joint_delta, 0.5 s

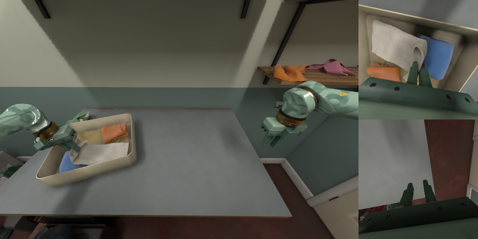R joints 120 64 -119 107 -112 94 11, 453 -355 178, 0 0 -100, -1 -100 0, 26. L joints 73 72 -74 80 122 -92 51, 483 475 102, 7 -20 -98, -30 93 -21, 6. Torso joints 332. Base. Head 0 40. Camera 153 0 558, 77 0 -64, 0 -100 0

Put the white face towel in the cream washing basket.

R500500500499500500500500 L554469478568455409647499 B500500500
